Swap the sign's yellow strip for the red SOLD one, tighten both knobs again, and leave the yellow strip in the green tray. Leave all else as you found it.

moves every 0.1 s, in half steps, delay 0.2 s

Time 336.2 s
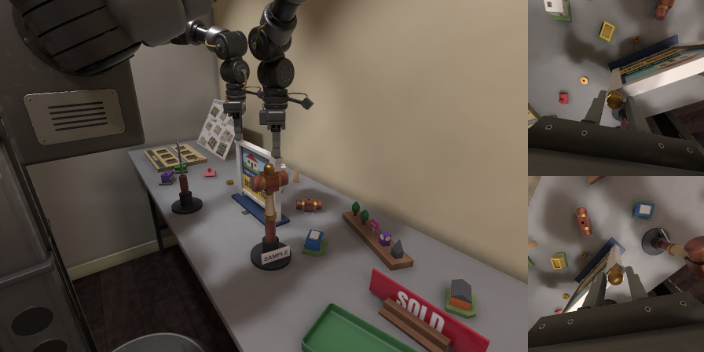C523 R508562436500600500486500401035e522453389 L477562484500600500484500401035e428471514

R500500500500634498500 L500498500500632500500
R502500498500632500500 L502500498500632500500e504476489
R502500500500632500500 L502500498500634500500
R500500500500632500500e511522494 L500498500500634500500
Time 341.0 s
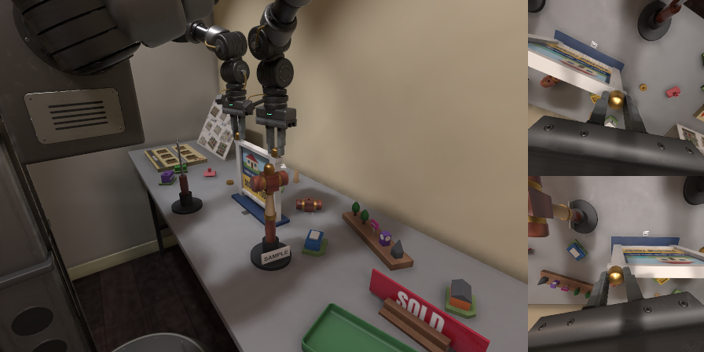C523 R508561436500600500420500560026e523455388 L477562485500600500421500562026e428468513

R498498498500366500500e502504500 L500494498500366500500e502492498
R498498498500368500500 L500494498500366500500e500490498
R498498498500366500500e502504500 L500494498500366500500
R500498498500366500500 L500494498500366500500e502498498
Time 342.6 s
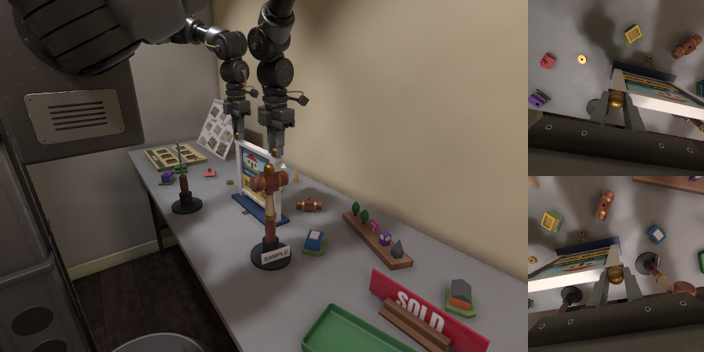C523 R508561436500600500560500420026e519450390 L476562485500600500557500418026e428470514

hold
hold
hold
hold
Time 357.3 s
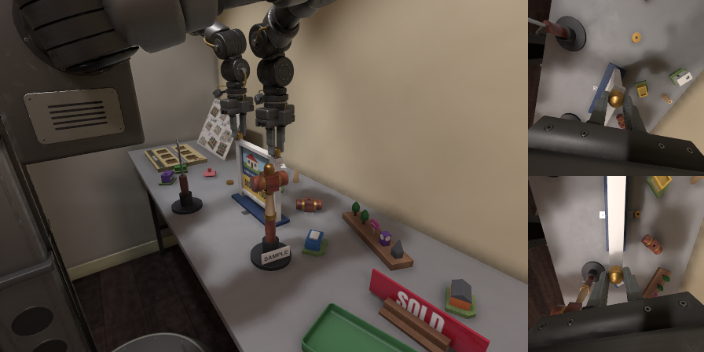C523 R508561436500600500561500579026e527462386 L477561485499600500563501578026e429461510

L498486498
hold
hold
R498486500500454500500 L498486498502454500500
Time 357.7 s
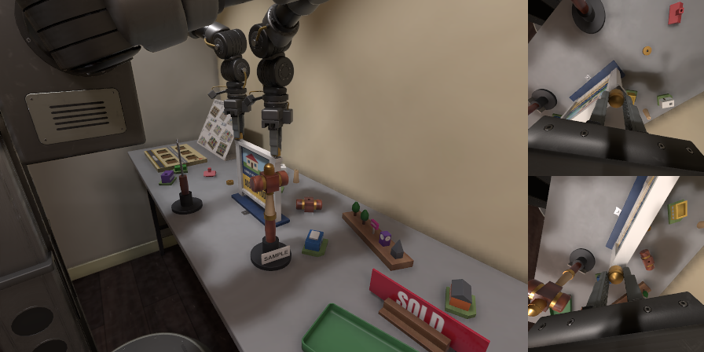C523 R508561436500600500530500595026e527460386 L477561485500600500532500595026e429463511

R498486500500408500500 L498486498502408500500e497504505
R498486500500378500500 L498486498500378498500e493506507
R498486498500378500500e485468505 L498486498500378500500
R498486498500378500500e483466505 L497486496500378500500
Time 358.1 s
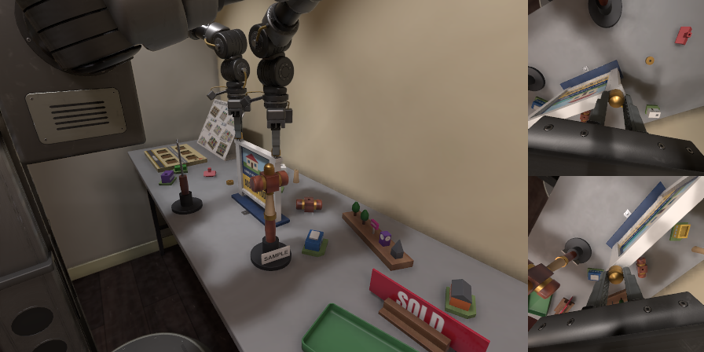C523 R508561436500600500492500600026e526459386 L477561485500600500494500600026e428464512

R498486498500376500500e481466508 L497486496502376500500e498498500
R498486498500374500500e487474505 L497486496502374500500e500494498
R498486498502376500500e496488499 L497486496500376500500e498498500
R498486498502376500500e496490499 L499486496500376500500e500490498
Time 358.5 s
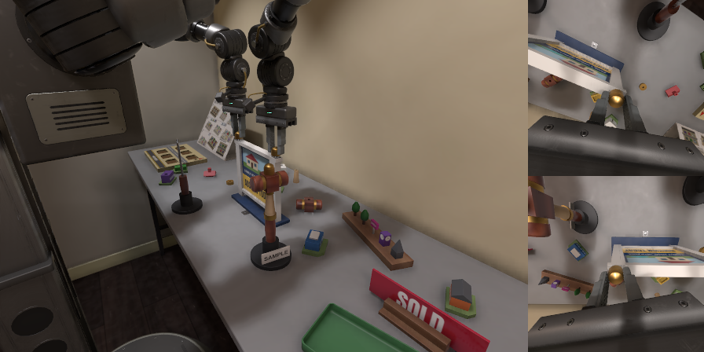C523 R508561436500600499421500561026e523454388 L477561485500600500422500563026e428467513

R498486498500384500500e503498495 L499486496500382500500e500488498
R498486498500422500500e505498493 L499486496500422500500
R498486498502466500500e505500493 L499486496500466500500
hold
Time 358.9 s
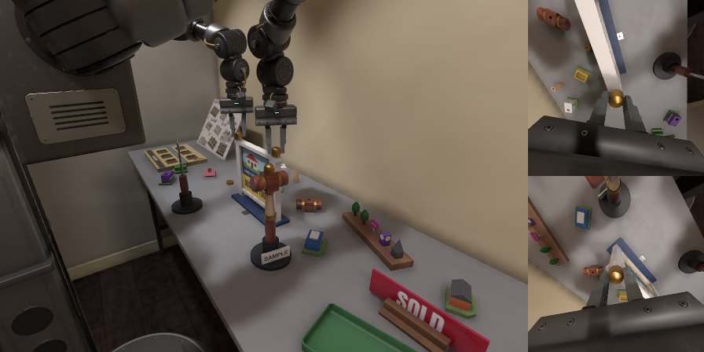C523 R508561436500600499401500486026e522453388 L476561485500600500401500487026e428467513

hold
hold
hold
hold
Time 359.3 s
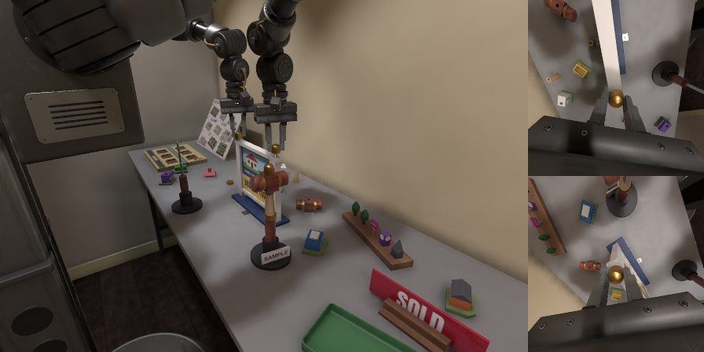C523 R508559437500600500402501478026e523453387 L476561485500600500402500480026e428467513

R499500492
R498500490
hold
hold
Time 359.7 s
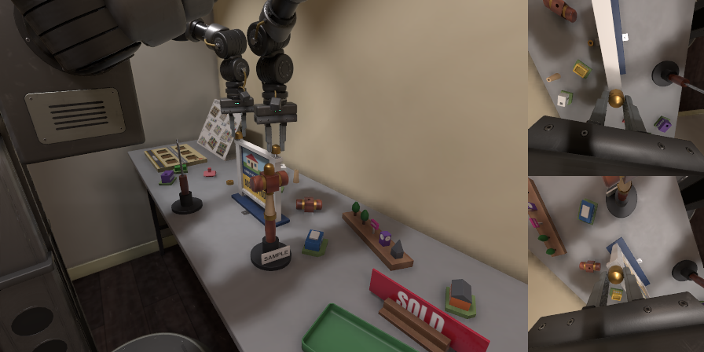C523 R508559436500600500402500479026e523453387 L476561485500600500402500480026e428467513

L499486496500456500500e498494500
L499486496500408500500e501490496
L499490496500380500500e500494498
L498502498500376500500e498504502
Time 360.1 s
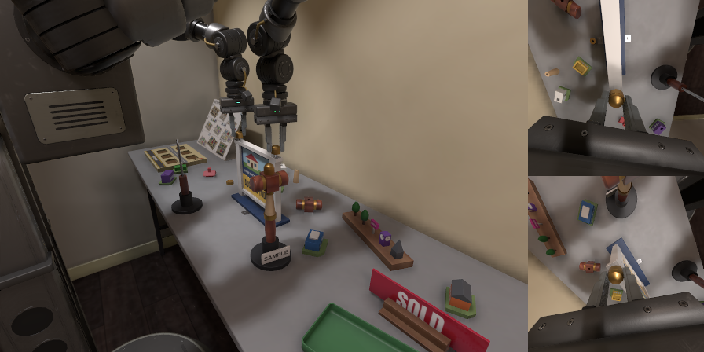C523 R508559436500600500402500479026e524453387 L477559485500600500407500464026e428467513

R500500502 L498502502500376500500e500500500
L498502502500374500500
L498500500500378500500e498506502
L498498498500380500500e502498498
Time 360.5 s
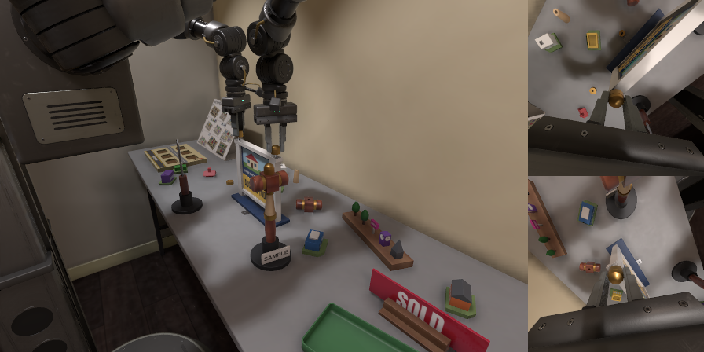C523 R508559436500600500402500479026e523453387 L477559485500600500474500404026e428466513

L500498500500408500500
L500498498498438500500e500494498
L500500500498456500500
L500498500500462500500
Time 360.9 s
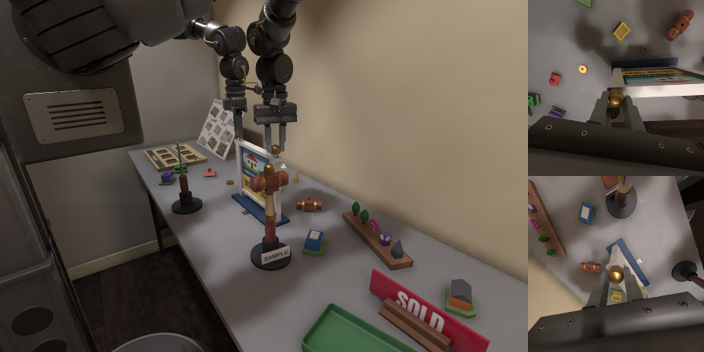C523 R507559435500600500402501479026e523453387 L477559485500600501533500406026e428466513

L500498500500462500500
L502500498500462500500e499562514
L500500500500470500500e494584521
hold
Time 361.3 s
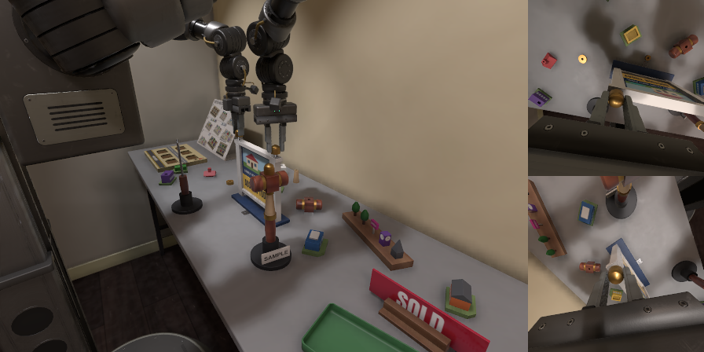C523 R507559435500600500402500479026e523453387 L477559485500600500557500418026e428467513

hold
hold
L500498498
R500496498 L500494500
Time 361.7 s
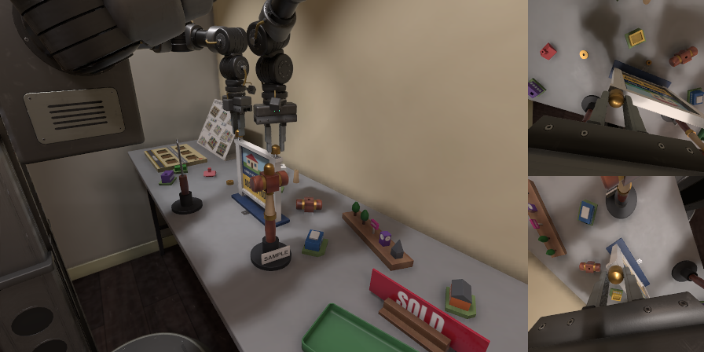C523 R507559436500600500402501479026e523453387 L476559485500600500565500424026e427477516

R500484500 L500482502
R504470497500502500500 L495470505500502500500
R519462482500506500500 L472478513500514500500e472464515
R538466464500512500500 L446500524500528500500e452460527
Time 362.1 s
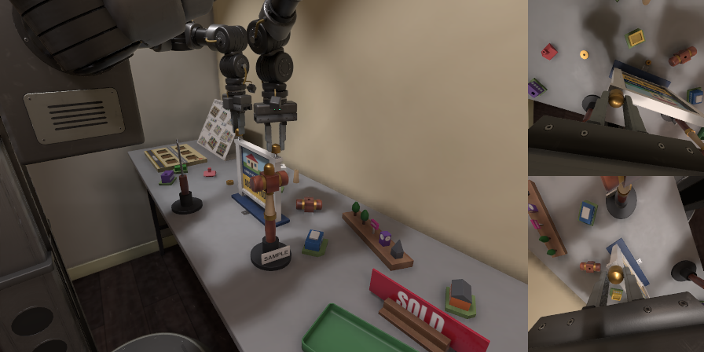C523 R508557436500600500402500479026e523453387 L477557485500600500565500424026e427477516

R561486444500520500500 L425534534500542500500
R575506433498526500500e547518424 L416558542500552500500
R582520428498530500500e552534417 L413572547500556500500
R584524427500530500500e548538416 L413574549500556502500
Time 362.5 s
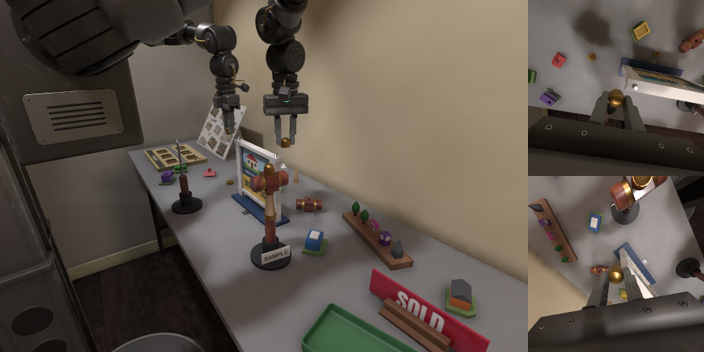C523 R516553428500600500401500488026e526449378 L466559490500600500548500412026e419471520

R582526424500530500500e543544413 L413574545500556502500
R579528420500530500500e537544414 L412574543500556500500
R571536420500530500500e528540422 L418578540500556500500
R564544419500530498500e523540427 L428588538500556500500
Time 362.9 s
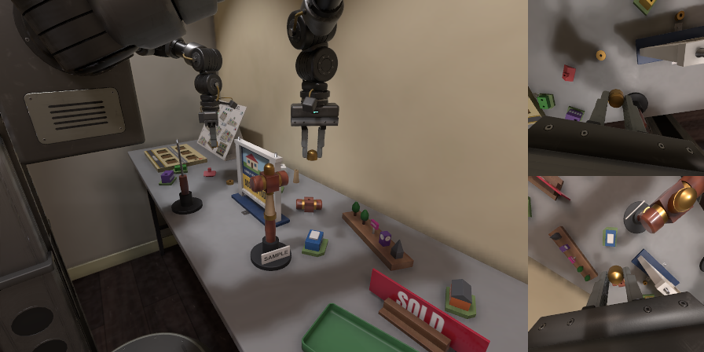C523 R534558411500600500401500511026e538459357 L447575500500600500507500400026e401482531

R555556421500530498500e523558425 L443602531500556500500
R546566420500530500500 L458610524500556500500
R532576421500530500500 L476614513500556500500
R519584425500532500500 L489614506502554500500
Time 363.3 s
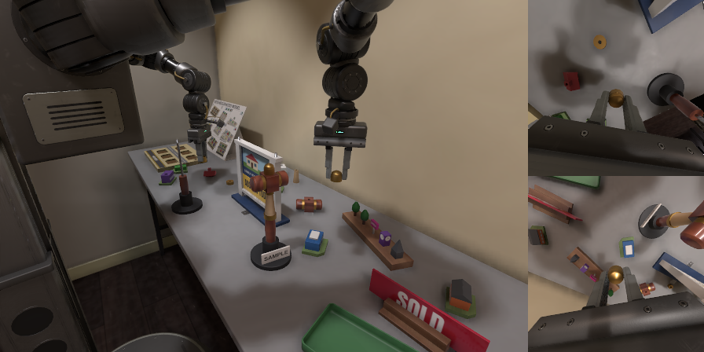C523 R544567398500600500404500529026e541465346 L436592506500600500474499403026e392490533

R507592438500530500500e507578450 L496600501502538498500
R503598453500530500500e505582462 L500578500502520498500
R502606465500530500500 L500554500500508500500
R500608480500530498500 L502530500
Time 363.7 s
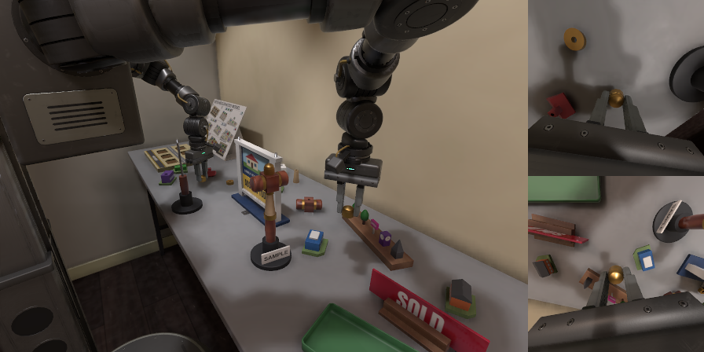C523 R548584384500600500412500548026e543478334 L433613507500600500446500416026e392504532

R500610490500530498500 L500512500
R499606496502528500500
R500588500502518500500 L500500500
R500568498
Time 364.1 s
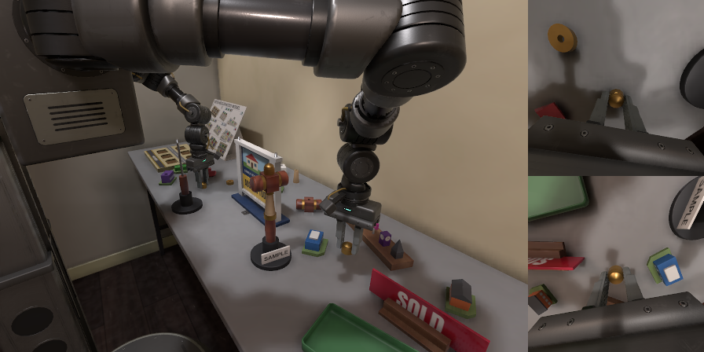C523 R548605380500600499424500565026e543494334 L433619507500600500444500417026e393509530

R500544500
R500526500
hold
hold
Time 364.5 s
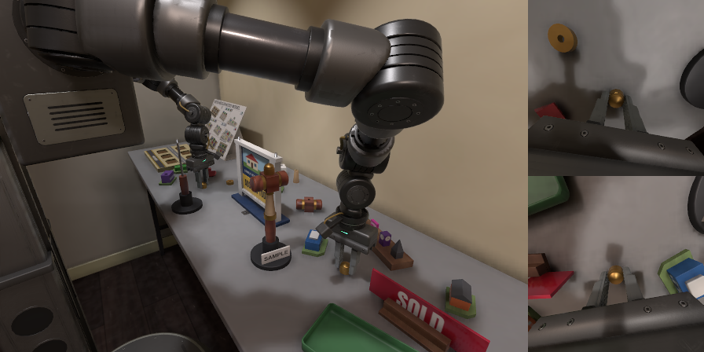C523 R548618380500600500428500569026e542505336 L433619507500600500444500417026e393509530

hold
R500500500
hold
hold
L500502500
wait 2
R500500500500500500520 L500502500500500500520
hold
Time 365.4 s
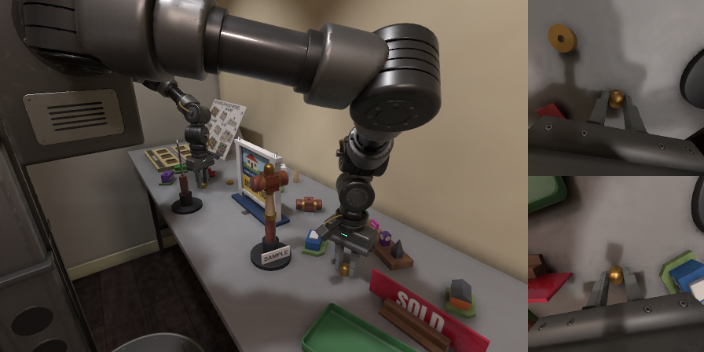C523 R548619380500600500428500569026e541506337 L434619507500600500444500417026e393509530

hold
hold
R498494500 L500494500
R498478500 L500476500e499476506
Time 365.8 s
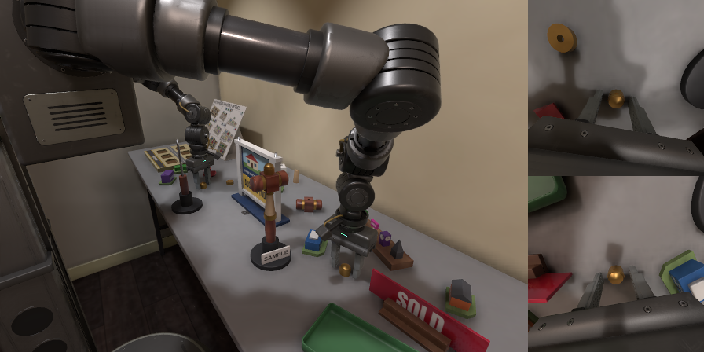C523 R548619380500600500428500569046e541506337 L434619507500600500444500417046e393509530

R500456500500504500500 L500452500
R502426500500520500500e509450480 L500420500500504500500
R500406500500538500500e508440476 L501398496500510500500
R497394507500554500500 L508388488500512500500
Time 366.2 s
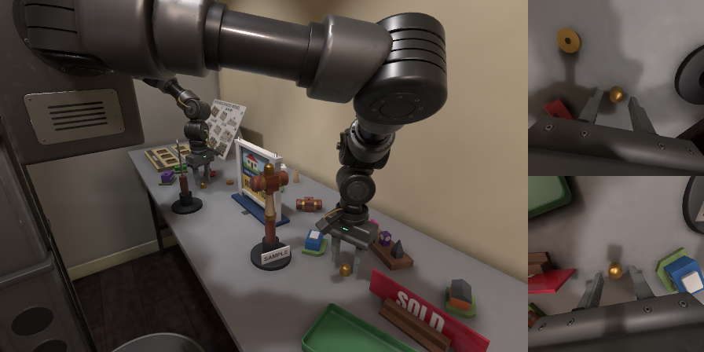C523 R548613380500600500429500570046e542503336 L434613507500600500444500417046e393506531

R496390513500562500484 L518388478500514500500
R494392523500566500500 L532396464500514500500
R492396534498566500500 L544408449500514500500
R489402549498566502500 L557422435500514502500
